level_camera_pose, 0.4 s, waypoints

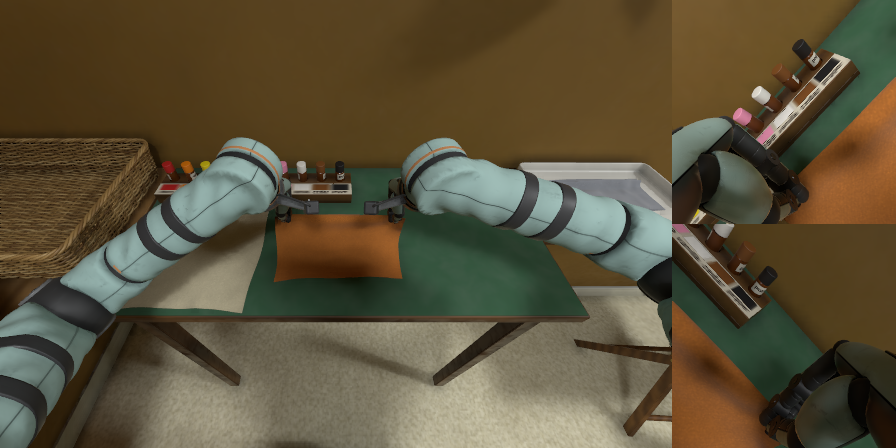R 110 387 349, 0 100 0, 0 0 100, 0, tips 10 34 102, 17 35 103, 4 46 103. L -97 387 349, 0 100 -1, 0 -1 -100, 0, tips 9 -37 101, 17 -35 103, 4 -49 103. Base. Head 0 34. Camera 470, 0 76 65, 100 0 0
R528597337500600500500500600000t500500500i500500500m500500500 L476597337500600499500499400000t500500500i500500500m500500500 B500500500 E500500

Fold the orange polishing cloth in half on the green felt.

R528604344500600500500500600000t505511495i499491495m500498499 L476604344500600500500500400000t505491496i498509495m500501499
